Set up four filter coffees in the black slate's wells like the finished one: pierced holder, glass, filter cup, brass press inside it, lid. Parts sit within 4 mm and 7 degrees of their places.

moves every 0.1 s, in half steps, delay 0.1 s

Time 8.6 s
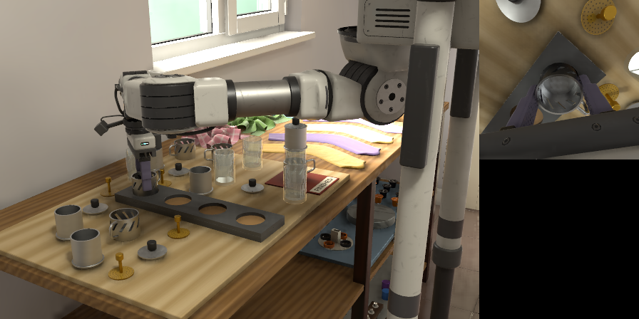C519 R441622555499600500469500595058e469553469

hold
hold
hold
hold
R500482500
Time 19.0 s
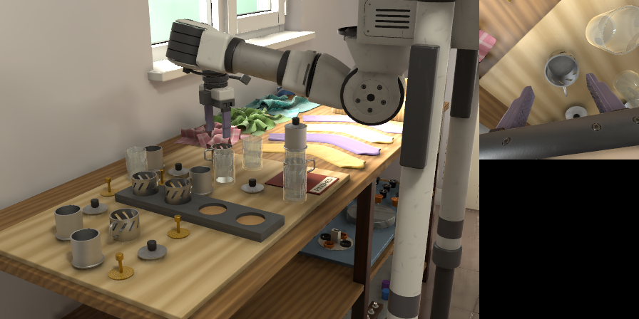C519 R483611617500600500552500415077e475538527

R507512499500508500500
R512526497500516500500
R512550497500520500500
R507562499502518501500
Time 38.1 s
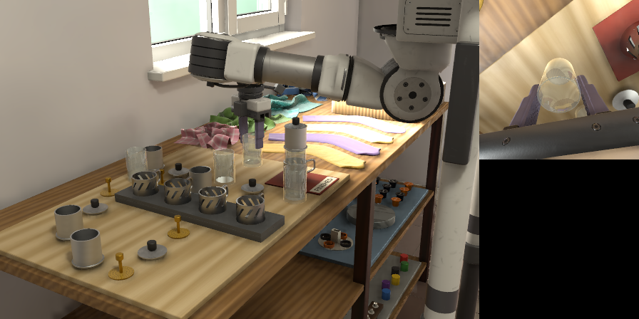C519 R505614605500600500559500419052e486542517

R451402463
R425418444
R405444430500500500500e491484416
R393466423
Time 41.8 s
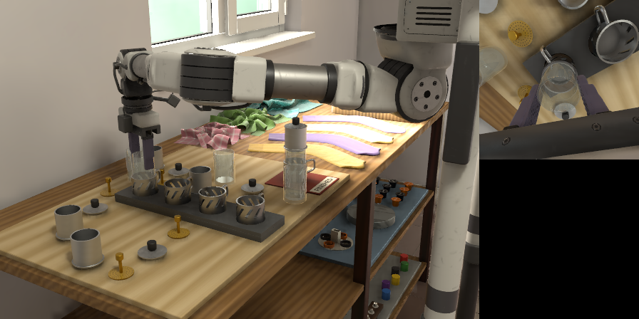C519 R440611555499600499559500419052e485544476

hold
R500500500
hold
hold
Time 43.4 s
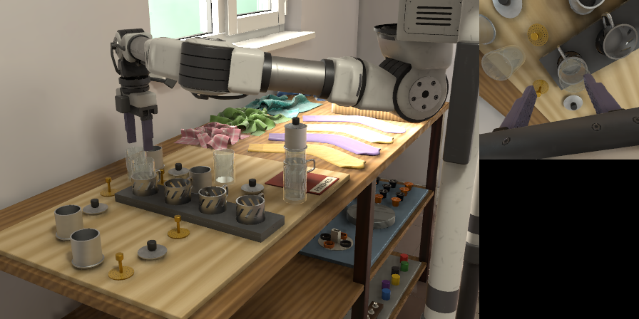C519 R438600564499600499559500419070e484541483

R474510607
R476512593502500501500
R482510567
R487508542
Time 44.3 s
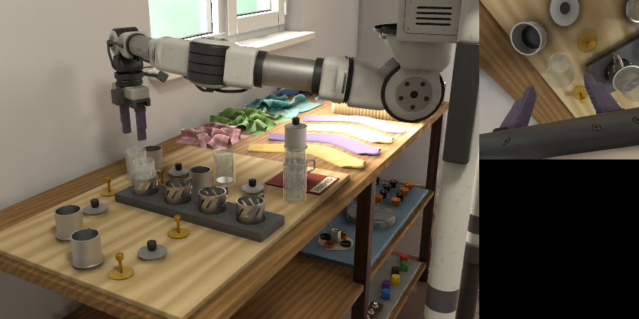C519 R432602588500600500559500419070e485545514

R499530497
R499552497
R500564500
R502560501
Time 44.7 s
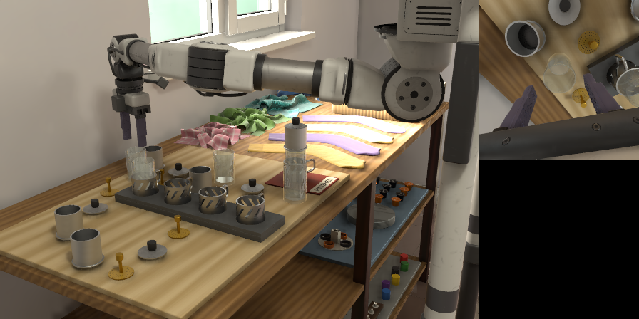C519 R431608587499600500559500419070e485548514

R500542500500500500477
R498522499
R500508500
R500502500
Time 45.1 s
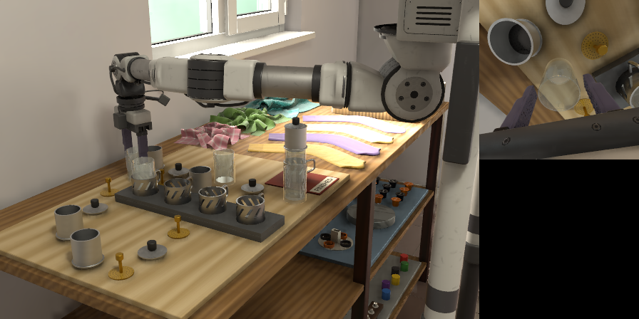C519 R432617587500600500559500419062e484552514

hold
hold
R500500500500500500493
hold
R500500500500500500504
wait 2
R500484500
R502462496
R510426489
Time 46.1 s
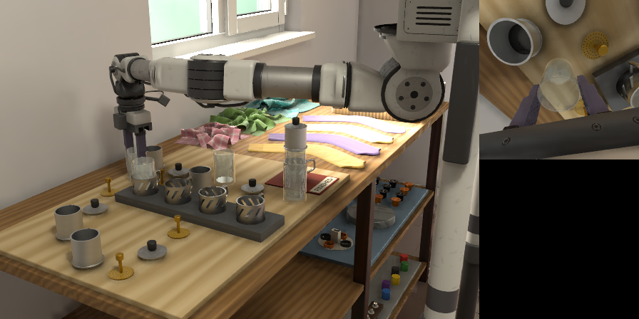C519 R432617587500600500559500419053e484552514

R520402476
R537394454
R556406429
R570426409
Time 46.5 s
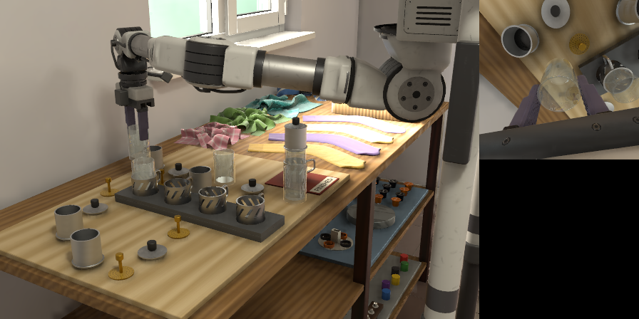C519 R436599583499600500559501419053e484542505

R581448399
R587470391
R588484389e526482375
R580506401499500497500e529498388
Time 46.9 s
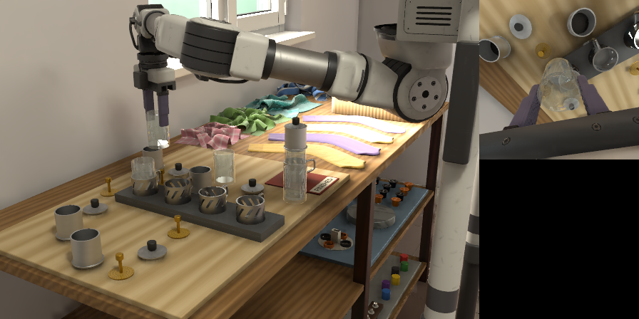C519 R451587563498600500559501419053e486532479

R568524417e527508411
R545538446
R522538473
R508526493
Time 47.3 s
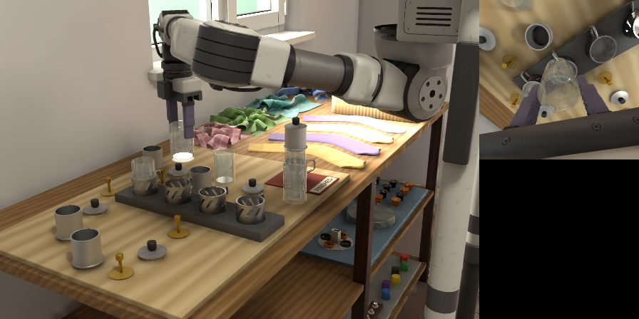C519 R465591546499600500559501419053e492533459

hold
hold
hold
hold
R486508491
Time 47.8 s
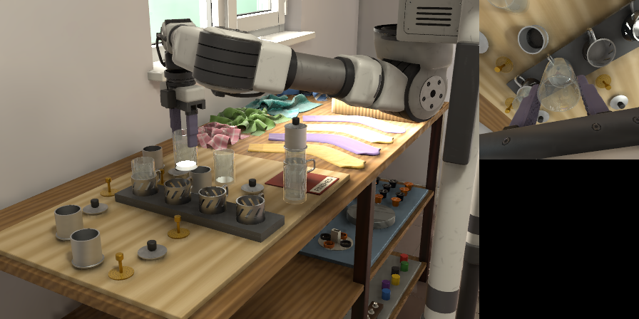C519 R466594545499600500559500419053e492534458

R475516484
R471526482
R477532487
R488532492
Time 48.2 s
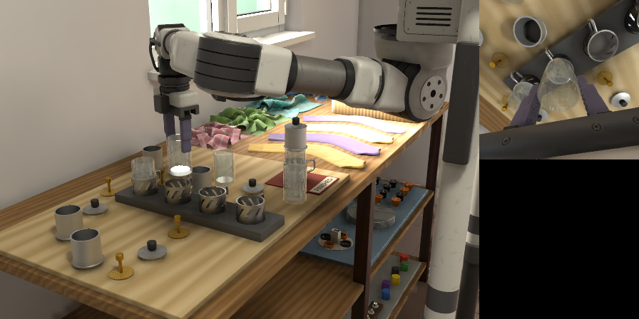C519 R462597543500600500559500419053e492536457

R496530498
R500538500
R500548500
R500548500
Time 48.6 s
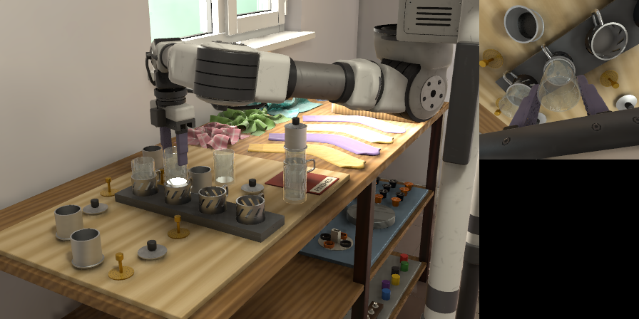C519 R461604542499600500559500419053e492540457

R502542501500500500511
R500524500
R500510500
hold
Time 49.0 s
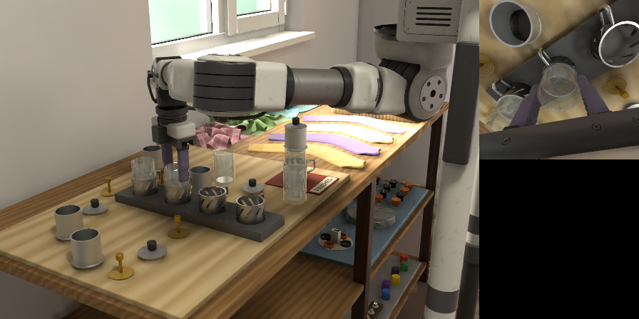C519 R461613542499600500559500419053e491544457

hold
hold
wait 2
R500482500
R502464501500500500507
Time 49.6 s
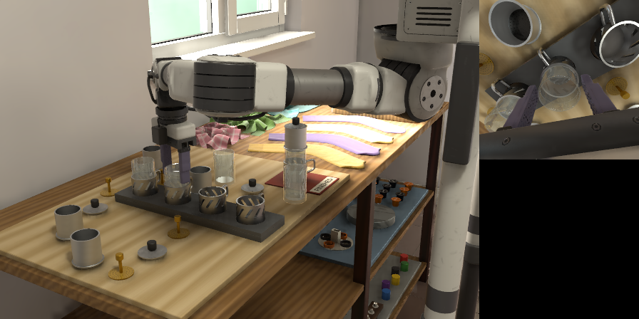C519 R461613542499600500559500419064e491544457

R506446507
R513440519
R531452550
R553472580e479486563
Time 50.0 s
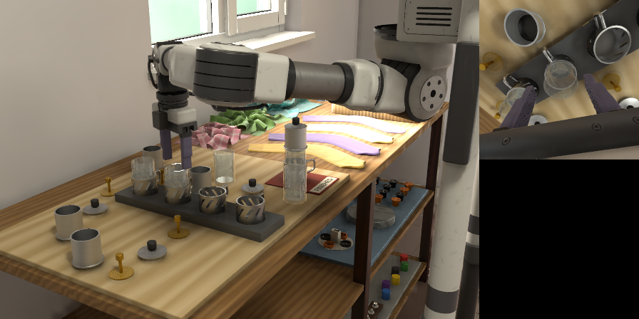C519 R462603544499600500559500419071e491539458

R569492601e473498580
R575506608
R572512605
R564512594
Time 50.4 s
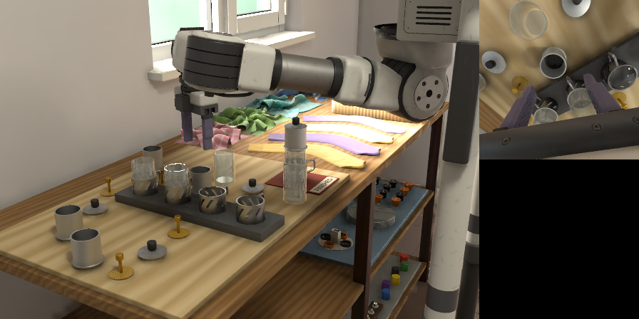C519 R474600563499600500559500419071e487537473

R548508571
R531504548
R514502522
R506502507500500500500
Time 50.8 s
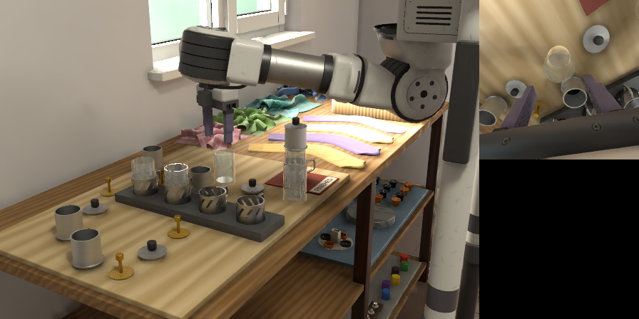C519 R485602579499600500559500419071e484537488

hold
R500500500
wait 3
R498500499
hold
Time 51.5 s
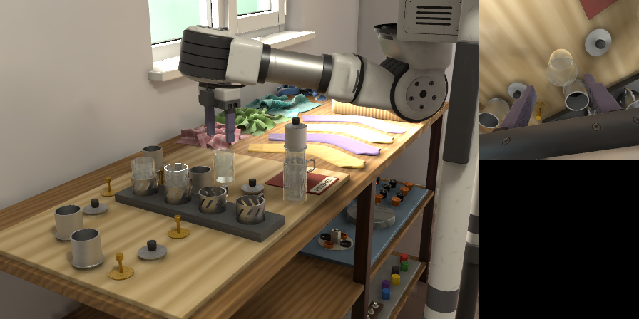C519 R485602580499600500559500419071e484537489

hold
hold
R505512498
R511528496
R511550496
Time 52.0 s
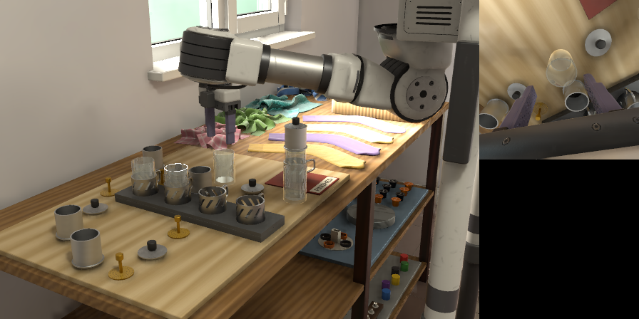C519 R486604579499600500559500419071e484537489

R505564498
R503560499
R502542501500500500477
R502522501
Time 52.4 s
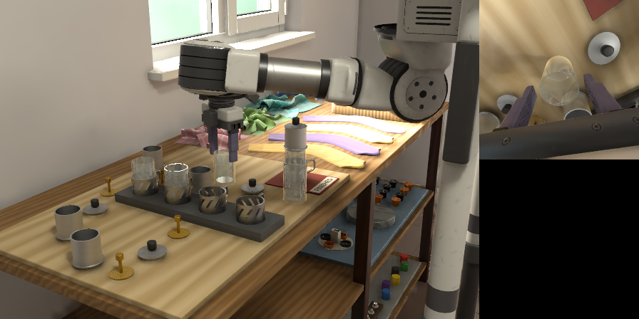C519 R487616579499600500559500419071e483543489

R500510500
hold
hold
hold
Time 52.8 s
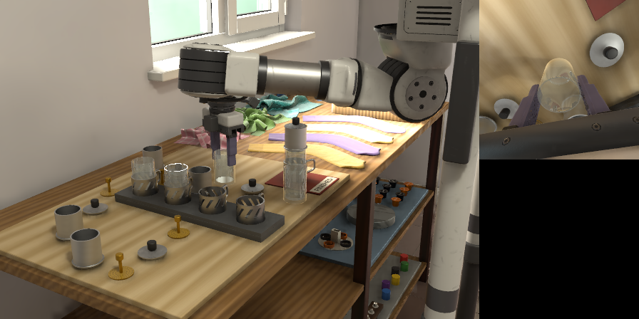C519 R487618579499600500559500419052e483544490

hold
hold
R500482500500500500494
R500460496e502486490
R499430484e505474476
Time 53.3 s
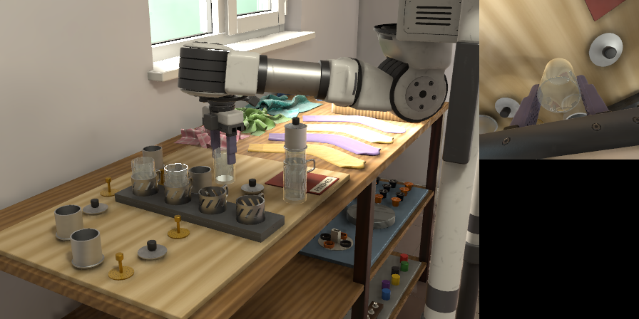C519 R487615579499600500559500419052e483544489

R498412466e509462458
R497414432e516454428
R496432401
R495458376
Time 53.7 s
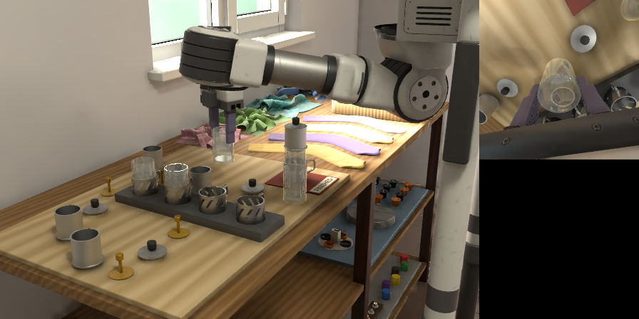C519 R487599569499600500559501419052e485536481

R495478365
R494490369
R496494383
R497498412
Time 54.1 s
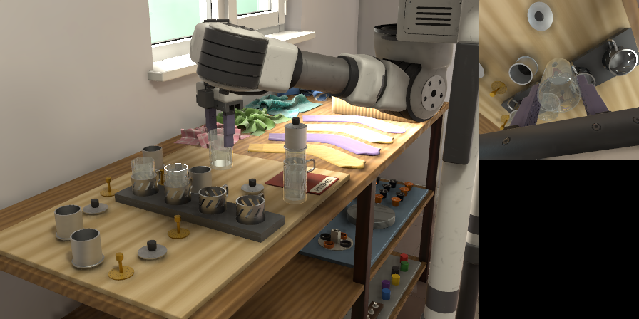C519 R486594542499600500559501419052e494533455

R498498444e530510446
R498498472
hold
hold
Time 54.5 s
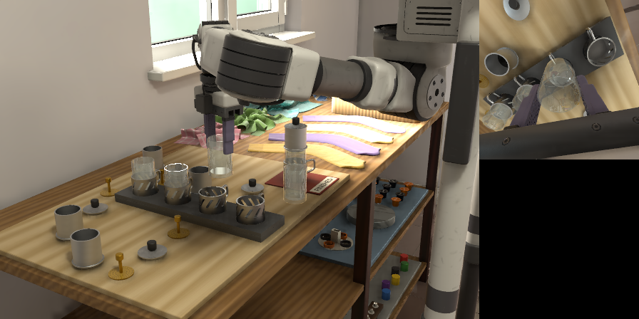C519 R486594532499600500559500419052e501534442

hold
R488508492
R477516483
R475528479
R481534484
